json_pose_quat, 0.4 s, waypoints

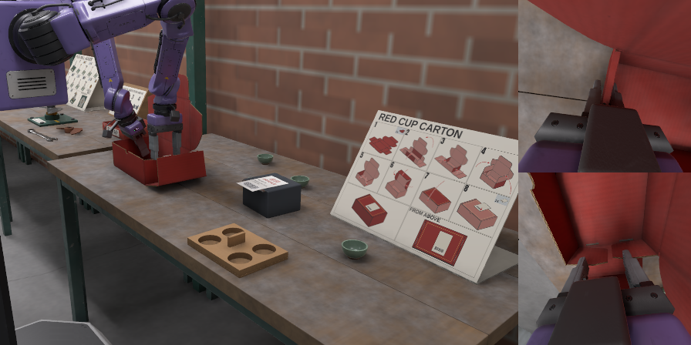R 415 -126 90, -2 0 -100, 100 -1 -2, 65. L 465 119 35, 42 5 -91, -3 -100 -7, 16. Base. Camera -323 -1426 509, 62 72 -31, 76 -65 2
{"right": {"position": [0.415, -0.126, 0.090], "rotation": [0.009, -0.711, -0.703, 0.007], "gripper": 0.065}, "left": {"position": [0.465, 0.119, 0.035], "rotation": [0.032, -0.977, 0.021, -0.212], "gripper": 0.016}, "base": [0.000, 0.000, 0.000]}

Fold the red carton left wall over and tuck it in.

{"right": {"position": [0.417, -0.126, 0.083], "rotation": [0.010, -0.711, -0.703, 0.007]}, "left": {"position": [0.467, 0.125, 0.014], "rotation": [0.046, -0.977, 0.013, -0.209]}, "base": [0.000, 0.000, 0.001]}
